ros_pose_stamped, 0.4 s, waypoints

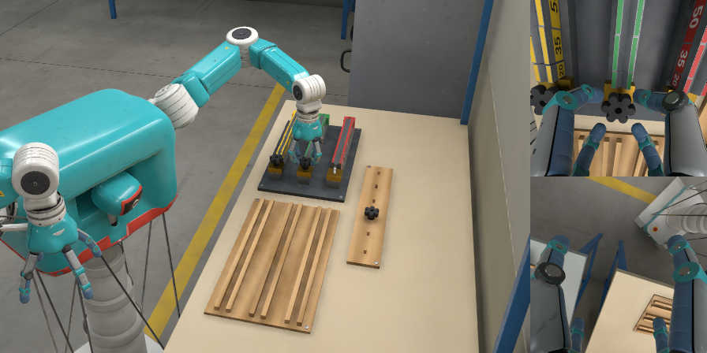R 375 -294 1145, 0 -1 -100, 0 100 -1, 126, tips 0 -73 123, 72 0 123, 0 72 123, -72 0 123. L 299 522 952, -1 1 -100, 24 97 1, 47, tips 0 30 123, 31 0 123, 0 -30 123, -31 0 123. Base. Camera 1140 -657 1871, -53 63 -56, 77 64 0
right_pose: {position: {x: 0.3748, y: -0.2939, z: 1.1445}, orientation: {x: 0.000, y: 1.000, z: -0.003, w: 0.000}}
right_gripper: {position: 0.1261}
right_thumb: {thumb_x: 0.0000, thumb_y: -0.0726, thumb_z: 0.1232}
right_index: {index_x: 0.0724, index_y: 0.0000, index_z: 0.1233}
right_middle: {middle_x: 0.0000, middle_y: 0.0724, middle_z: 0.1233}
right_ring: {ring_x: -0.0724, ring_y: 0.0000, ring_z: 0.1233}
left_pose: {position: {x: 0.2992, y: 0.5216, z: 0.9519}, orientation: {x: -0.118, y: -0.993, z: -0.003, w: 0.004}}
left_gripper: {position: 0.0465}
left_thumb: {thumb_x: 0.0000, thumb_y: 0.0298, thumb_z: 0.1228}
left_index: {index_x: 0.0306, index_y: 0.0000, index_z: 0.1234}
left_middle: {middle_x: 0.0000, middle_y: -0.0301, middle_z: 0.1227}
left_ring: {ring_x: -0.0306, ring_y: 0.0000, ring_z: 0.1230}
base: {forward: 0.0000, left: 0.0000, turn_left: 0.000}

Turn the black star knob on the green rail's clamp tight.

right_pose: {position: {x: 0.3746, y: -0.2941, z: 1.1446}, orientation: {x: 0.000, y: 1.000, z: -0.003, w: 0.000}}
left_pose: {position: {x: 0.2994, y: 0.5212, z: 0.9515}, orientation: {x: 0.300, y: -0.954, z: -0.002, w: 0.002}}
left_gripper: {position: 0.0463}
left_thumb: {thumb_x: 0.0000, thumb_y: 0.0292, thumb_z: 0.1229}
left_index: {index_x: 0.0300, index_y: 0.0000, index_z: 0.1234}
left_middle: {middle_x: 0.0000, middle_y: -0.0294, middle_z: 0.1226}
left_ring: {ring_x: -0.0307, ring_y: 0.0000, ring_z: 0.1230}
base: {forward: 0.0000, left: 0.0001, turn_left: 0.000}
